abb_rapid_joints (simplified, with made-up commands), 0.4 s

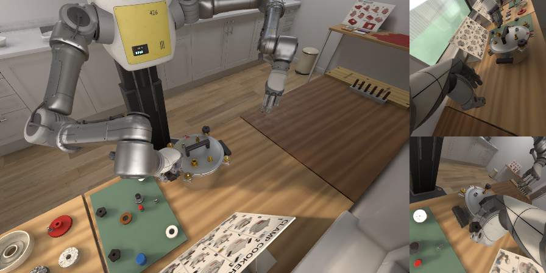R joints 44 41 -28 92 94 -97 -66, 607 -210 166, 0 0 -100, -39 92 0, 25, tips 15 30 134, 26 71 135, 7 71 136, -11 46 60. L joints 72 80 -83 118 90 -35 -2, 603 270 232, 0 0 -100, -57 82 0, 32, tips 15 -27 135, 26 -74 136, 7 -75 136, -11 -43 71. Torso joints 802. Base. Camera 956 -342 703, -55 44 -71, 61 79 2
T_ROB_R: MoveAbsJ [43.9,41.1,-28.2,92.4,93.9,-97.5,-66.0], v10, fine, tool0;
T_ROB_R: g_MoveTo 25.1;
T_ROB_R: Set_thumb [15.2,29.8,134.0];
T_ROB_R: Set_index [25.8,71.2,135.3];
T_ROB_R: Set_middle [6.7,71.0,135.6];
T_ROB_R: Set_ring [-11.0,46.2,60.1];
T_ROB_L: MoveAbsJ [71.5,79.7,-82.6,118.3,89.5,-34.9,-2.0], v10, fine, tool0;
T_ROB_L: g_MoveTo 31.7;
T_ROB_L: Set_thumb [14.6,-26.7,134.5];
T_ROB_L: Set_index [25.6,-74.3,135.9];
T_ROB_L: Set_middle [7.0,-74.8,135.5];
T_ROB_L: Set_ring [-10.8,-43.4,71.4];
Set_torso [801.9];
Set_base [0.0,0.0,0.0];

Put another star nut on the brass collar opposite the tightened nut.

T_ROB_R: MoveAbsJ [51.0,35.0,-31.1,85.9,93.4,-99.1,-67.5], v200, fine, tool0;
T_ROB_R: g_MoveTo 9.9;
T_ROB_R: Set_thumb [17.2,55.3,126.0];
T_ROB_R: Set_index [23.9,59.0,131.5];
T_ROB_R: Set_middle [6.4,58.2,130.6];
T_ROB_R: Set_ring [-11.0,46.1,60.4];
T_ROB_L: MoveAbsJ [71.5,79.8,-82.6,118.5,89.4,-34.8,-1.9], v10, fine, tool0;
T_ROB_L: g_MoveTo 31.6;
T_ROB_L: Set_thumb [14.4,-26.8,134.5];
T_ROB_L: Set_middle [7.0,-74.7,135.5];
T_ROB_L: Set_ring [-10.8,-43.4,71.5];
Set_base [-0.1,-0.1,0.0];
